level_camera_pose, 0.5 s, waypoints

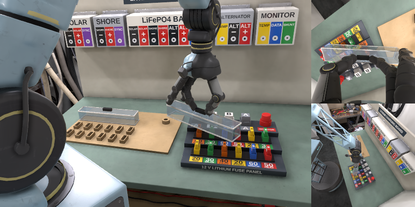R 120 364 767, 0 100 0, -70 0 71, 34, tips 0 -30 175, 30 107 171, 0 27 177, -30 95 177. Camera 527, -3 41 91, 100 6 0
R530591442500600500430500571034t500500500i500500500m500500500r500500500

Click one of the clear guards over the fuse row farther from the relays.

R550594425500600500405500530020t500513496m500480494
